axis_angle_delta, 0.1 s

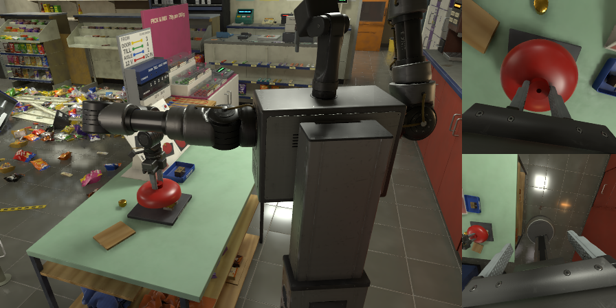R 451 -76 1393, 0 0 -100, 0 -100 0, 110. L 368 532 900, 0 0 -100, 94 -33 0, 39. Base. Camera -776 280 1623, 88 -4 -47, -5 -100 -2

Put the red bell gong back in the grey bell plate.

right position: -0.1 -0.1 0.0; rotation: 0.86 -0.42 0.29 0.1
left position: 0.0 -0.1 -0.2; rotation: 0.82 -0.56 0.12 0.1; gripper: 2.8
